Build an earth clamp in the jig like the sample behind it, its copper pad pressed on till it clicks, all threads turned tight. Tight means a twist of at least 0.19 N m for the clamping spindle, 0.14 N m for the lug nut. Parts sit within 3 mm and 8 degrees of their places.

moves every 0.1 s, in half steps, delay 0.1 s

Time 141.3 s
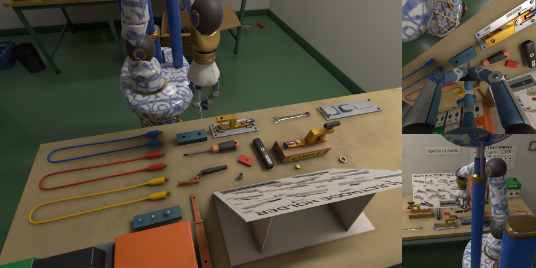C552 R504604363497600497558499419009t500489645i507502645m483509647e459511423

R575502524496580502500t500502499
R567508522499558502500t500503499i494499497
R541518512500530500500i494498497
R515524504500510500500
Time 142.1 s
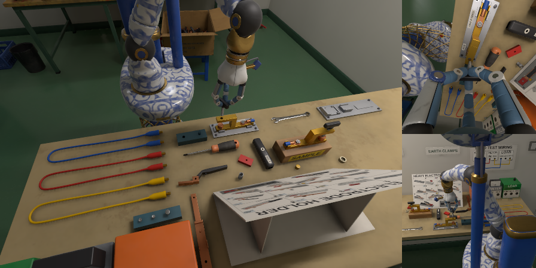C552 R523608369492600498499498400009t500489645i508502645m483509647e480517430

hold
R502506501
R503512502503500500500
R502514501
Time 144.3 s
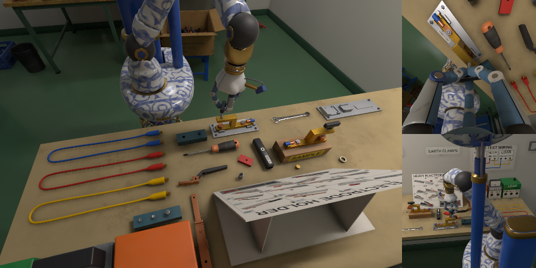C552 R522612367497600507407500464009t500489645i508500644m484510646e493525434

R494502498500604500500
R496502499500568500500
hold
Ri493502498
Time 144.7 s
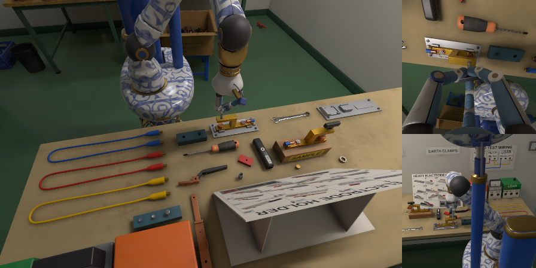C552 R521613366502600508403500523009t500489645i508500644m484510646e496528437

hold
Rt500501499i495501498m506496497
Ri498500499m502498499
R500500500t500499500i501500500m499500500
Rt500499500i501501500m499501500
Rt500498500i502502500m498501500
Rt500498500i502502500m498501500
Rt500494501i507506501m495502500
Rt500488501i515513502m491504500
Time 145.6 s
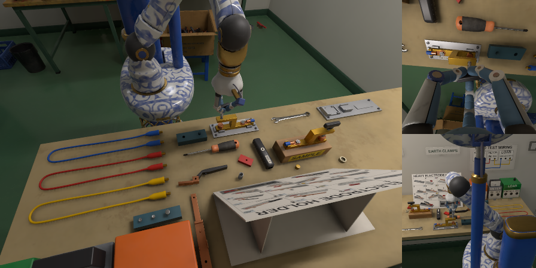C552 R521613366502600508403500523014t500487645i510500644m482512646e496528437

Rt500489501i517515502m493503500
Rt500492501i510510501m497501500
Ri502503501m501499500
hold
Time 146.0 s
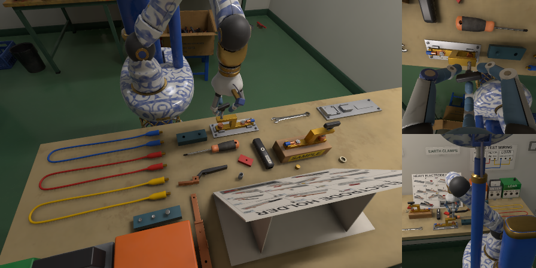C552 R521613366502600508403500523039t500475646i525514646m475515646e496528437

hold
R500498500
R500496500
R500488500
R500482500
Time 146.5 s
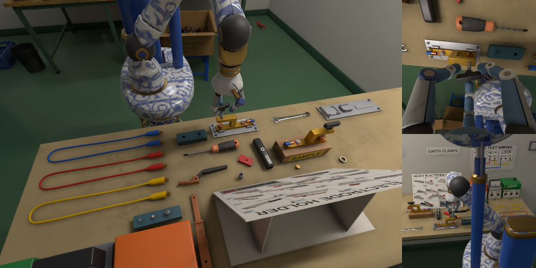C552 R521612366502600508403500523037t500474647i524513647m477514646e496528437

R500476500
R498474503497494500500
R491480518490454500500
R482488532486410499500
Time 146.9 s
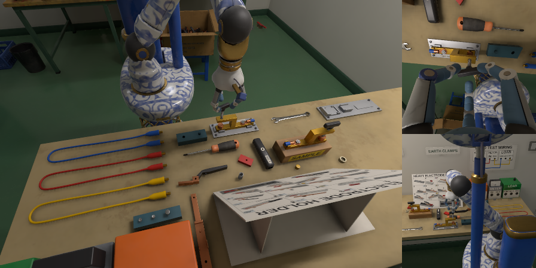C552 R521608367502600507402500521037t500474647i523513647m477514646e494526438

R483494522490388500500
R489498501496386502500e448468476
R496500486499384502500e459476462
R497500488500386500500e466480460
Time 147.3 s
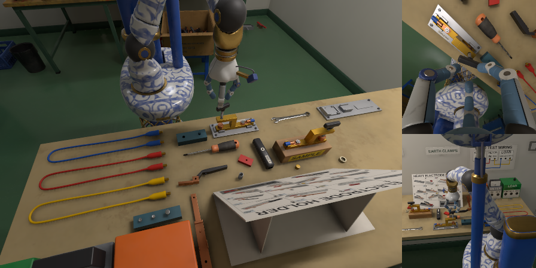C552 R518606370500600500413500450037t500474647i523513647m477514646e481518438

R500500487500386500500e470484461
R503500487500384500500e477488464
R504498488502384501500e485494470
R506498489502384501500e492496475
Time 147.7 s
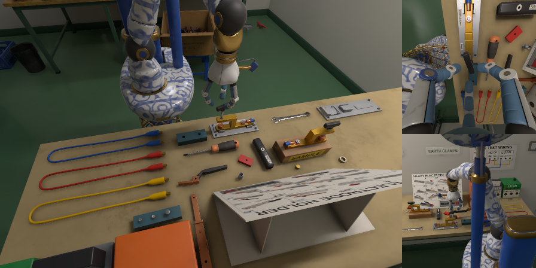C552 R518606367501600499479500402037t500474647i523513647m477514646e474515430

R509500492500386500500e495498478
R511500493500386500500e497500482
R511500496500384500500e498500483
R512500497500384500500
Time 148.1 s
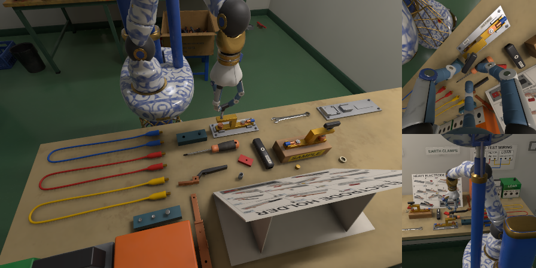C552 R520606365500600500559500419037t500474647i523513647m477514646e473514426

R513500500500384500500
R513500503500384500500
R511500506502386501500
R509500507502384501500
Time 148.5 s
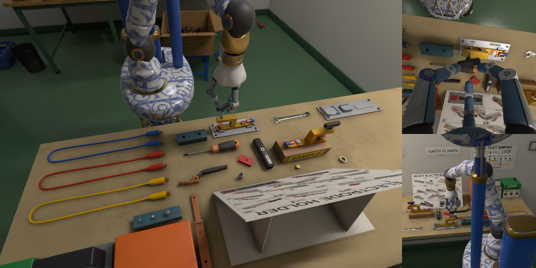C552 R523606365501600500600499491037t500474647i523513647m477514646e472514422

R507500511500384500500e494500498
R506500512500392500500
R504498508500430500500
hold
